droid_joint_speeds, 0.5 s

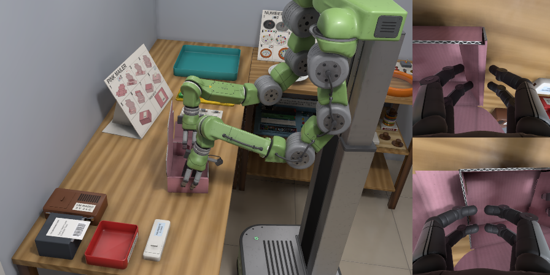R joints -11 -9 41 71 149 122 63, 479 -69 62, 4 20 -98, 2 98 20, 10, tips 18 -14 131, 18 13 131, -18 13 131, -18 -12 130. L joints -11 -16 31 91 143 107 65, 480 130 54, 29 -1 -96, 3 100 0, 44, tips 18 21 146, 18 -39 147, -18 -23 147, -18 21 146. Torso joints 758. Base. Camera 454 1321 1070, -2 -82 -57, -100 1 3

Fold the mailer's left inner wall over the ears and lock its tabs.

[0.00, 0.00, 0.00, 0.00, 0.00, 0.00, 0.00, 0.90, 0.000, 0.002, -0.002, 0.000, 0.000, 0.000, 0.000, 0.000, 0.000, 0.000, 0.000, 0.000, 0.05, 0.33, -0.05, -0.48, -0.08, 0.29, -0.20, 0.73, 0.000, 0.000, 0.000, 0.000, 0.015, 0.000, 0.000, 0.005, -0.003, 0.000, 0.000, 0.000, 0.000, 0.000, 0.000, 0.000]
